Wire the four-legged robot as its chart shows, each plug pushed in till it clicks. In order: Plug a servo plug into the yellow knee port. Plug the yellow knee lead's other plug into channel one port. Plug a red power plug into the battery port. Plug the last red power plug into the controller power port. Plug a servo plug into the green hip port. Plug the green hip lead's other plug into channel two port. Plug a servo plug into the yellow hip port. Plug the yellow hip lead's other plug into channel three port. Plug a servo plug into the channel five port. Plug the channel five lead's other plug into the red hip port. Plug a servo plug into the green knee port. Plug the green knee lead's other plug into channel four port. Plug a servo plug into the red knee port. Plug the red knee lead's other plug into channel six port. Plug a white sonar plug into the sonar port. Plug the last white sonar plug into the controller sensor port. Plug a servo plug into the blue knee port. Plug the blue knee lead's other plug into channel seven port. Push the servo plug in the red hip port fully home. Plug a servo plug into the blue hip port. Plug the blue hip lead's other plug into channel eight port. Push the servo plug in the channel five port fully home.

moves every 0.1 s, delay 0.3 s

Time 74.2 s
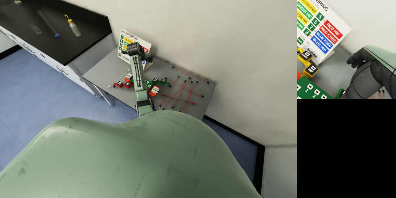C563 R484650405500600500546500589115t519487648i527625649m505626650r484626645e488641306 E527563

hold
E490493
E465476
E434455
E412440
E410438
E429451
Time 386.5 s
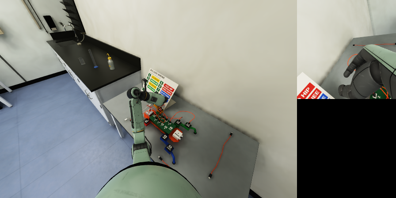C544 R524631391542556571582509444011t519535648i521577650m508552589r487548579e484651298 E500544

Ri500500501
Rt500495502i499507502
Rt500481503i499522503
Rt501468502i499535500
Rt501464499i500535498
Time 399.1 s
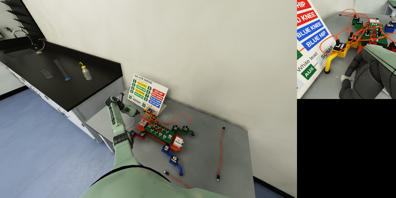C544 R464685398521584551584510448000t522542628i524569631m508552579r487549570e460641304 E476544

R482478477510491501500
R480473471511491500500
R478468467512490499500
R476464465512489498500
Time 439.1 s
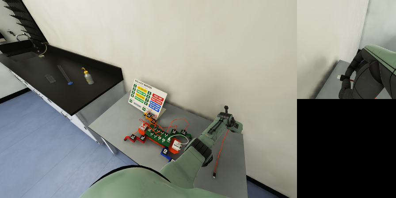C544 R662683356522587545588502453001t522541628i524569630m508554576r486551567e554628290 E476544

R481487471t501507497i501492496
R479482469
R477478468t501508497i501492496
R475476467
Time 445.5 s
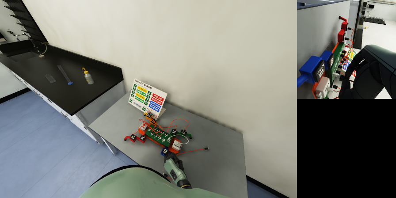C544 R538682300543548576416492553001t522541629i525568631m508554576r486552568e456664239 E476544

Ri500496498
hold
hold
hold
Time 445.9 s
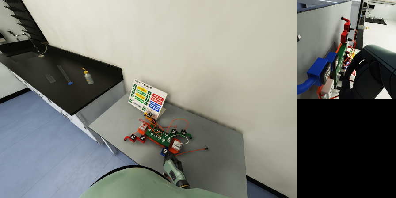C544 R538685300543548576416492553001t522541629i525568631m508554577r486551569e455664239 E476544

hold
R500499500
hold
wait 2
R500504499500501498500
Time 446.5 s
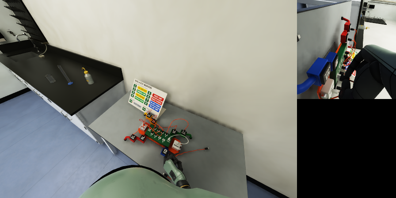C544 R538685300543548576416492553001t522541629i524568631m508554577r486551569e455664239 E476544

R500507498500502497500
R500508498501503497500
R500508499501503497500
R500508499500502498500
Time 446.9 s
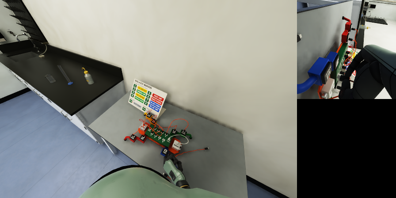C544 R538686300545548576416494554001t522541629i524568631m508554577r486551569e455663239 E476544

R499507500
R500506500
R500504500
R500503500
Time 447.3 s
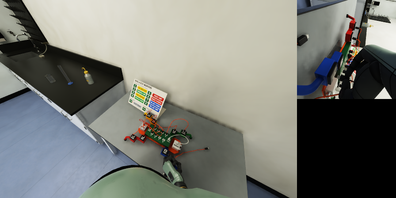C544 R538690299549545574418496557001t522541629i524568631m508554577r486551569e451662239 E476544

R500503500
R500502500
R500502500
hold
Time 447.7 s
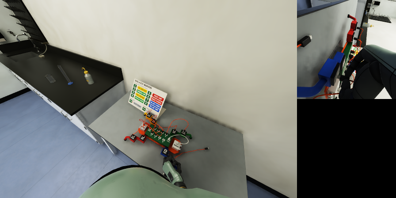C544 R538691299549545574418496557001t522541629i524568631m508554577r486551569e451662239 E476544

hold
R500503500t502505498i501495497
R500505500t502509496i502492495
R501506501t502512495i502489494
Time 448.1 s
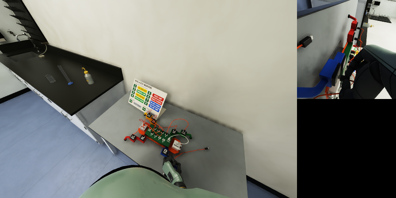C544 R538692299549545574418496557001t522541629i524568631m508554577r486551569e451662239 E476544

R501506501t503513494i503487493m500500499r500501499
R501507501t504514494i503485492
R501507501
R501506501r500500499
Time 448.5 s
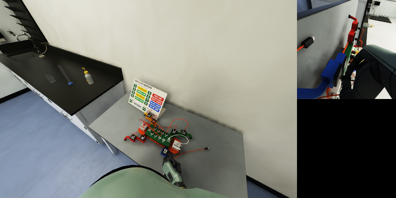C544 R538693299549545574418496557001t521542628i524569630m508554577r486551569e451662239 E476544

Rm500500499
R502504501
hold
Rt504509496i497486492
R501502500t501503499i498496498
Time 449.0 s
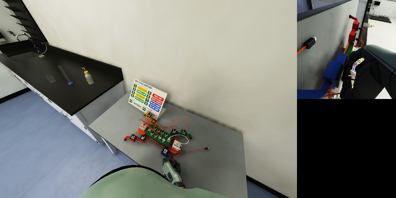C544 R538694299549545574418496557000t520543627i530568631m508554576r486552567e451662239 E476544

R501500500t500499500i501500500
R500499501i501501500
R500499501t500499500i501501500
R500494500500499500500t500499500i500501500
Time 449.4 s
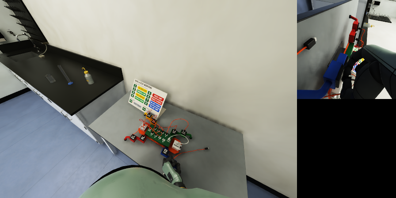C544 R538694299549546574418496557000t520542628i529568631m508554576r486552567e451662239 E476544

R501489500500498501500t501496500i500505500m500499504r500499503
R502487502500497503500t502494501i497508500m500499507r500498506
R503488503499496504500t502496501i496506500m500500507r500499506
R502493502499497503500t501499501i495502500m500500507r500499507
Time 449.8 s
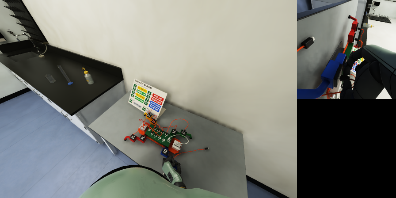C544 R538692299548546575417496556002t520541628i530570631m508554576r486552567e451662239 E476544

Rm500500507r500499506
Ri497499500r500499505
Rm500500503
Rt500501500i499498500
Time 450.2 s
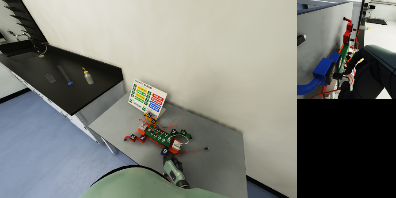C544 R538689300543549576415492553009t522537629i526577631m508553585r486549576e456664238 E476544

R499500501t501504500i501495500m500500501
R498500502i501494500
Ri500494500
R499501500t500502500i500494500
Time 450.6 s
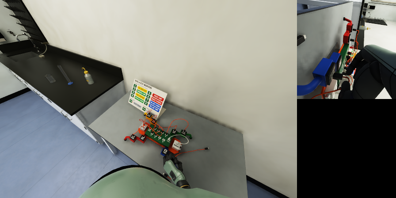C544 R538689300543549576415492553007t522537629i524575631m508552589r486549579e456664238 E476544

R500503500t500502500i501494500
R501505500t500503500i501494500
R501506500t500504500i501496499
R501507500t501504500i501494498
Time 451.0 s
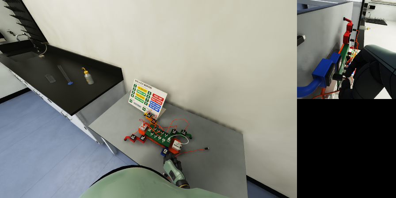C544 R538689300543549576415492553000t522541629i524568631m508553590r486549579e456664238 E476544

R501509500t501505500
R502511500
R502511499t500505500
hold
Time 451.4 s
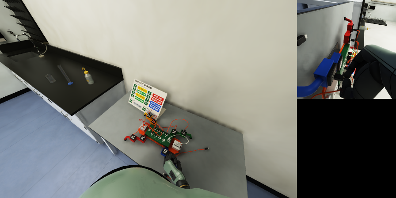C544 R538690301543548576415492552000t522545629i525565631m508553590r486549579e456664238 E476544

Rt500505499
Rt500503499
R500510500t500499499i500500499
R500505500500500500500t501494499i500504499
R499499499t501490498i499508498
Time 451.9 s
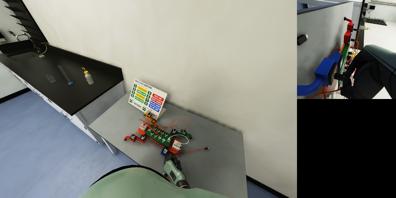C544 R539690301543548577415492552000t522549630i525566632m508553590r486549579e457664239 E476544

R495490493t501486499i499511498
R492481486500501500500t501486500i499510500
R494473487496503507500t500494501i499505501
R499469493491505515500t500500501
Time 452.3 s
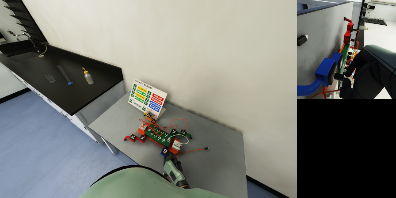C544 R538689299543548576415492552001t522542628i524572630m508553590r486549579e456664238 E476544

R508475500488507518500i500499500
R514482505488509519500
R517487508488510520500
R518491508488512520500
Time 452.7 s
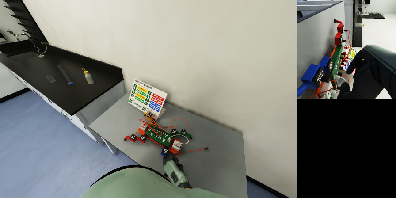C544 R537678295539561569420485559013t522534629i523579631m508553590r486549579e457664241 E476544

R520494509488515521500
R521495510489517521500
R521496510489518521500
R520497510489520521500
